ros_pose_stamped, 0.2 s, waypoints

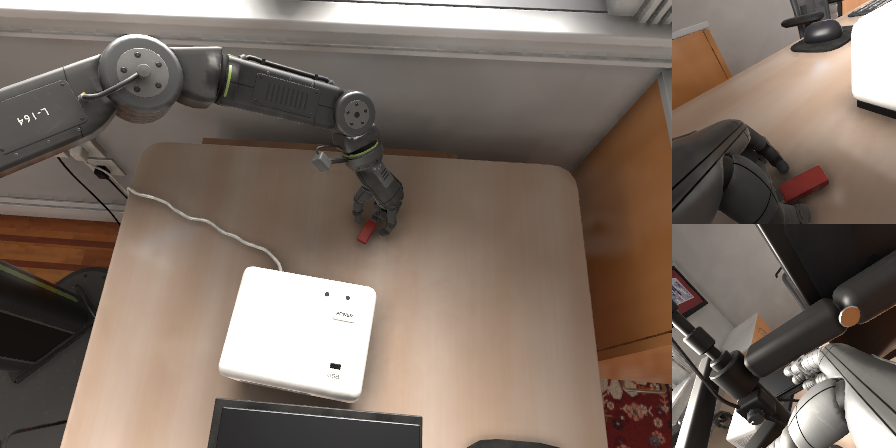R 394 -53 415, -39 87 -29, 92 37 -14, 81, tips 13 -10 103, 18 89 104, 3 90 105, -11 90 102, -24 88 86. L 334 692 12, 13 -39 -91, -95 -33 0, 21, tips 13 -16 104, 13 -63 105, 6 -37 60, -8 -34 54, -18 -33 47. Camera 545 460 781, -30 22 -93, 64 76 -3
right_pose: {position: {x: 0.3940, y: -0.0529, z: 0.4146}, orientation: {x: -0.485, y: -0.639, z: -0.286, w: 0.525}}
right_gripper: {position: 0.0806}
right_thumb: {thumb_x: 0.0125, thumb_y: -0.0103, thumb_z: 0.1033}
right_index: {index_x: 0.0178, index_y: 0.0890, index_z: 0.1043}
right_middle: {middle_x: 0.0033, middle_y: 0.0896, middle_z: 0.1053}
right_ring: {ring_x: -0.0106, ring_y: 0.0899, ring_z: 0.1022}
right_little: {little_x: -0.0237, little_y: 0.0878, little_z: 0.0858}
left_pose: {position: {x: 0.3337, y: 0.6917, z: 0.0122}, orientation: {x: 0.797, y: -0.567, z: 0.169, w: 0.123}}
left_gripper: {position: 0.0210}
left_thumb: {thumb_x: 0.0132, thumb_y: -0.0162, thumb_z: 0.1044}
left_index: {index_x: 0.0127, index_y: -0.0628, index_z: 0.1051}
left_middle: {middle_x: 0.0056, middle_y: -0.0368, middle_z: 0.0602}
left_ring: {ring_x: -0.0082, ring_y: -0.0336, ring_z: 0.0537}
left_little: {little_x: -0.0179, little_y: -0.0326, little_z: 0.0469}

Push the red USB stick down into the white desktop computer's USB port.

right_pose: {position: {x: 0.3940, y: -0.0527, z: 0.4146}, orientation: {x: -0.485, y: -0.639, z: -0.286, w: 0.525}}
left_pose: {position: {x: 0.3333, y: 0.6918, z: 0.0117}, orientation: {x: 0.797, y: -0.568, z: 0.169, w: 0.121}}
left_gripper: {position: 0.0231}
left_thumb: {thumb_x: 0.0121, thumb_y: -0.0162, thumb_z: 0.1045}
left_index: {index_x: 0.0122, index_y: -0.0645, index_z: 0.1052}
left_middle: {middle_x: 0.0056, middle_y: -0.0365, middle_z: 0.0617}
left_ring: {ring_x: -0.0082, ring_y: -0.0337, ring_z: 0.0541}
left_little: {little_x: -0.0174, little_y: -0.0327, little_z: 0.0493}
